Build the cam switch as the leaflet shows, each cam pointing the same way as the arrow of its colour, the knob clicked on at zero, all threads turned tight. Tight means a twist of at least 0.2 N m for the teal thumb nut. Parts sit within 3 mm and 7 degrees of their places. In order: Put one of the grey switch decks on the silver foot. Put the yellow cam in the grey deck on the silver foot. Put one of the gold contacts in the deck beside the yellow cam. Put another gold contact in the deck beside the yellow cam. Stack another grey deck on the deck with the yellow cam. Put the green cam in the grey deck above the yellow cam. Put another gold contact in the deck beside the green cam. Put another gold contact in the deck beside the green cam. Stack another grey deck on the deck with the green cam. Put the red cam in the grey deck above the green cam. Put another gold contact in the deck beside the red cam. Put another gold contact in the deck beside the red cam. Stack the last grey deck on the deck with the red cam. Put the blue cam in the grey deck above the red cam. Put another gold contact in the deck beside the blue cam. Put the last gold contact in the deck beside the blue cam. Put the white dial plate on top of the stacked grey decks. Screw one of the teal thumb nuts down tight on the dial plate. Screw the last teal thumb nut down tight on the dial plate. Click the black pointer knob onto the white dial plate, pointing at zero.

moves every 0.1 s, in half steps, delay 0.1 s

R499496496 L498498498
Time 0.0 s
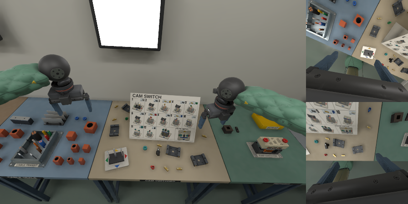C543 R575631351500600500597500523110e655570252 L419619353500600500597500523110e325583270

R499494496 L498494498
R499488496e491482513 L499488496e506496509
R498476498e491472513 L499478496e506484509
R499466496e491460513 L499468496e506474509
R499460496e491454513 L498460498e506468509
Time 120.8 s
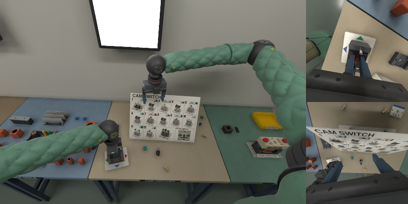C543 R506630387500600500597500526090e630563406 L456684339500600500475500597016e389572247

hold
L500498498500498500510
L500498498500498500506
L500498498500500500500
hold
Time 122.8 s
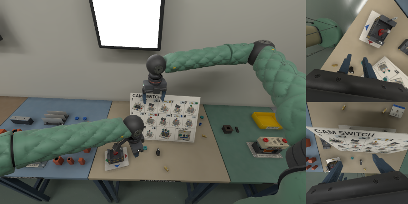C543 R506630387500600500597500526090e630563406 L490670332499600500454500589034e397568263

L611548475500478498500
L613550475500478498503
L611550475500478500500
L604546478500480500500e563564561
L587540481500484500500
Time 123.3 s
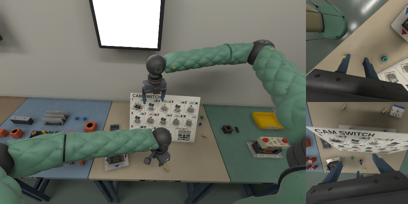C543 R506630387500600500597500526090e630563406 L519684327500600500437500578040e412584279

L562532486500488500500
L535528491
L511524494502498498500
L501514494
L499504496
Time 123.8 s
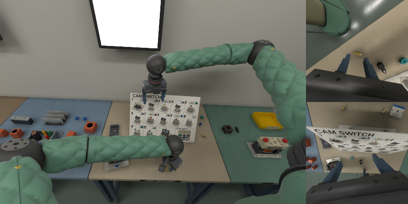C543 R506630387500600500597500526090e630563406 L527691325500600500433500574040e417592283

L500498498500500500500
L502498498
hold
hold
L498514498
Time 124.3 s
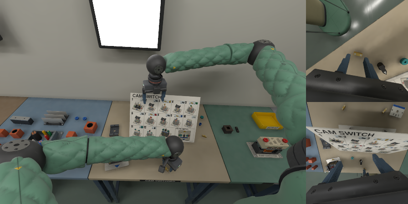C543 R506630387500600500597500526090e630563406 L528691325500600500433500574040e418592283

L496530499
L496536497
L498528498
L500516498
hold
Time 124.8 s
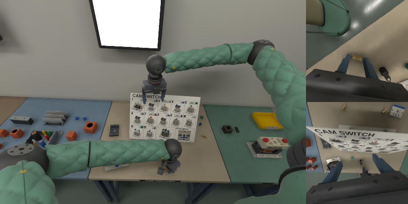C543 R506630387500600500597500526090e630563406 L527699325500600500433500574040e418597283

hold
L499498496500500500484
L499498496
hold
hold
hold
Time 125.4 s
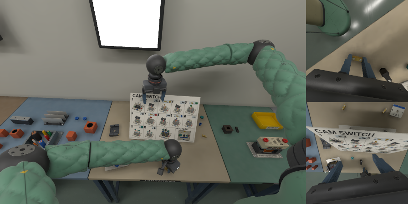C543 R506630387500600500597500526090e630563406 L527699325500600500433500574029e418597282

hold
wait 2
L500484498
L498470498
L492450498500496500500
L482440498500492500500e479460492
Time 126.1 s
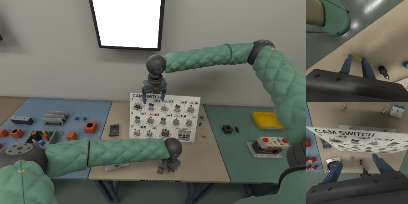C543 R506630387500600500597500526090e630563406 L526694325500600500432500574029e417594282

L455444501500480500500
L427456506500468500500
L403464507500456500500
L388464510500450500500
L380464511500448500500e440474423
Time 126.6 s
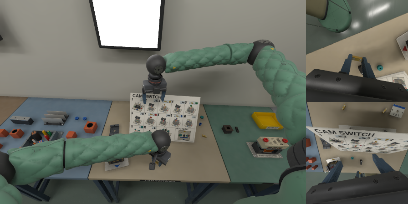C543 R506630387500600500597500526090e630563406 L507682328501600500413500549029e403586268

L382462511500446500500
L382462511500446502500
L380464511500444502500
L382462511500446502500
L388464510500450500500e468482437
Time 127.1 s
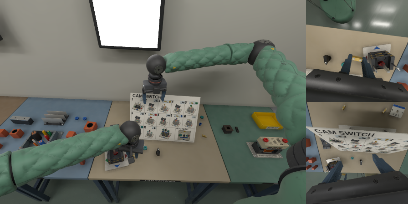C543 R506630387500600500597500526090e630563406 L476673331500600500400500503029e390580248

L400468511500456500500e474480448
L424478505500466500500
L451492502500476502500
L471508500500486502500
L488534500
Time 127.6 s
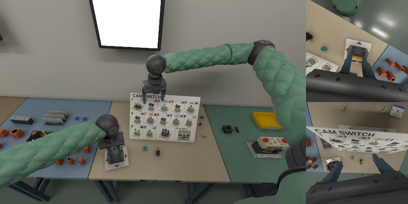C543 R506630387500600500597500526090e631564406 L458670333500600499403500475029e385577238

L496552499
L501548496502500500500
L501532496
L501516496
L501508496
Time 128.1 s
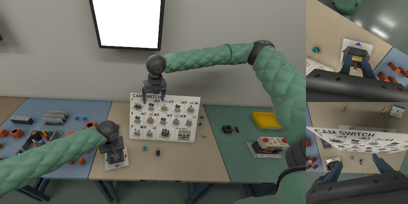C543 R506630387500600500597500526090e630564406 L457680334500600500403500474029e386583238

L500502498
L500500498
hold
hold
L500502498
L500508498
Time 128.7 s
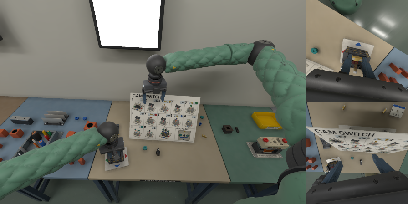C543 R506630387500600500597500526090e630564406 L457681334500600500403500474029e386584238

L501510496
L501508496
L501508496
L502506498
L500506498
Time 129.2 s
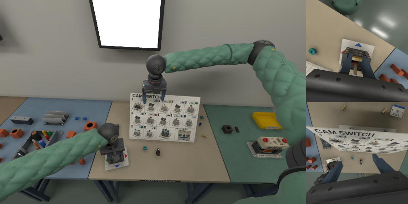C543 R506630387500600500597500526090e630564406 L457683334499600500403500474029e386585238

hold
L501506496
L501506496500500498500
hold
L501500496e504500509
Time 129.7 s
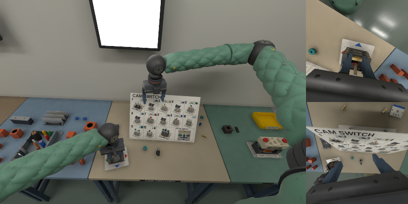C543 R506630387500600500597500526090e630564406 L457684334500600500403500474029e386585238

L503496496
hold
hold
L500498498
L500500498
L501502496
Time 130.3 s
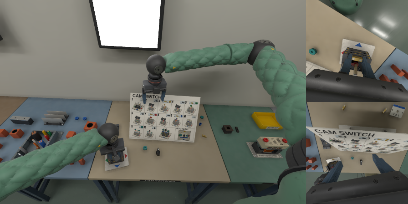C543 R506630387500600500597500526090e630563406 L457684334500600500403500474029e386585239

L501502496
hold
hold
L500498498500500500510
L500498498500500500504
hold
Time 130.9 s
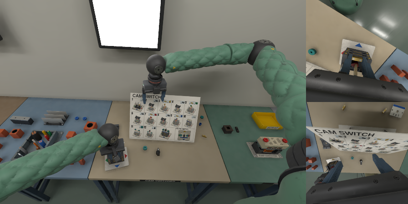C543 R506630387500600500597500526090e630563406 L457684334500600500403500474033e386585239

hold
hold
hold
hold
hold
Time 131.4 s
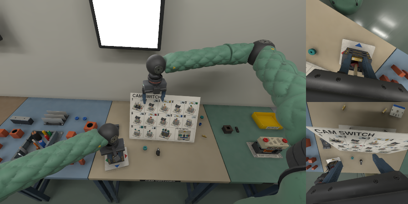C543 R506630387500600500597500526090e630563406 L457684334500600500403500474033e386585239

R499498496 L501496496
R487502495 L501486496
R473508495500496500496 L500470498
R445518491500492500500 L500448498
R419530488502490500491 L498434498
R394540487502488500500 L497442495500502500500
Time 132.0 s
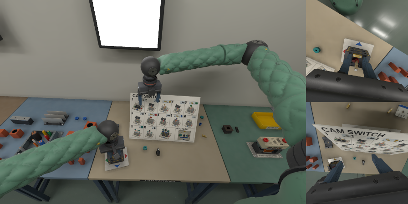C543 R495634386500600500595500530081e619565408 L458675334500600500403500474033e385580238

R383546485500486500496e363522512 L495458493500506500500
R374548485500484500500e356522506 L485470485500516500500
R374548485502484500495 L471476472500528500500e489478475
R378546486502486500500 L456476457500546500500e483472454
R380542488502486502494e369538484 L441462446502560500500e480462435
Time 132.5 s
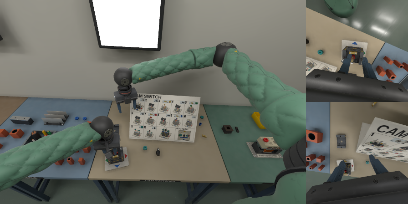C543 R464647384501600500591499542072e585569409 L452667329500600500400500494033e382573231

R391554503500484502500e384548479 L430462431500576500500e475462420
R409558527500482502494 L419456425500586500500e477458408
R440558566502480502500 L413450424500590500500
R473560595502478502494 L415452424500590500500
R495558615500478502500 L419452427500588500500
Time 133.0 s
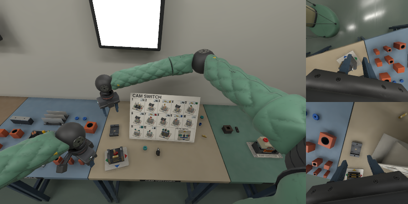C543 R443663395501600500582500557054e567579405 L430657311500600501423500564033e376562203

R505558621500480502493 L424456430500582502500e497472412
R510560626502480500500 L434462440498572502500e499478424
R513556621502480500496 L450470455498556500500e500484447
R530556616502480500500 L467482469498538500500
R553546604502484502500 L481486482500524500500
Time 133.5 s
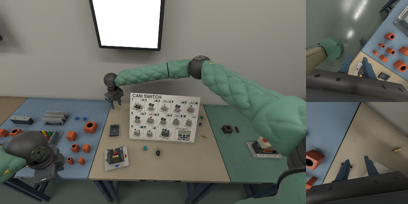C543 R445678425501600500570500571043e565585404 L414648297501600500470500595033e376556182

R589540585502490502500 L494494489
R616526562502494502500 L501494496500504502500
R630516546
R624514533
R602512522
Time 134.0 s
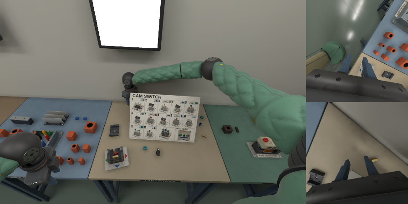C543 R472686441499600500566500575043e589587407 L413648296500600500475500597033e376556180

R573514514 L500498500
R539518508
R518520503
R502512498
R500502498500500498500
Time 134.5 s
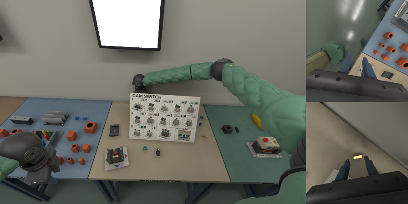C543 R483691444500600500567500575043e597589407 L413648296500600500475500597033e376556180

hold
hold
R503496496
hold
R502498498
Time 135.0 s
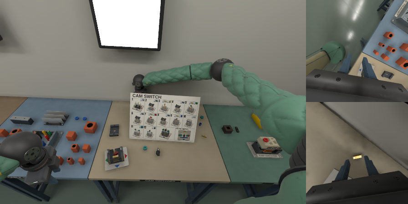C543 R483691443500600500567500575043e596589407 L413648296500600500475500597033e376556180

R502498500
hold
hold
hold
R502512498
R502530498
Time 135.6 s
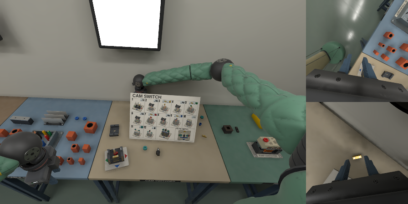C543 R483692444500600500567500575043e596589407 L413648296500600500475500597033e376556180

R503536496
R502528498
R502516498
hold
hold
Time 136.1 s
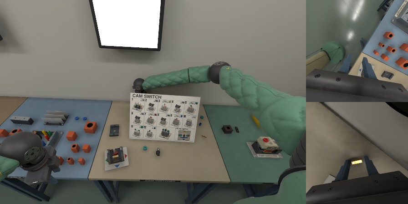C543 R483699444500600500567500575043e595593406 L413648296500600500475500597033e376556180

R502496498500500500481
hold
R500496498
hold
hold
hold
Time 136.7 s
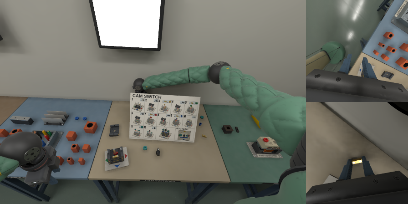C543 R483699444500600500567500575029e594593406 L413648296500600500475500597033e376556180

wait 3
R500484498
R496470497e481492502
R479460492500504500500e469490502
R456460487500506500500e445494499
R423460479500510500500
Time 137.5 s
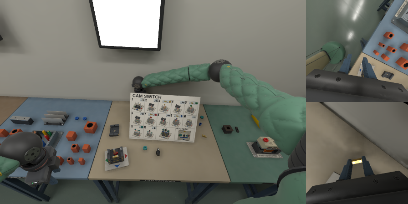C543 R479693443500600500568500573029e592589407 L413647296500600500475500597033e376556180

R398464472500514500500
R385466465500516500500
R382462458500516500500
R402462440502516500500
R430464419502518500500
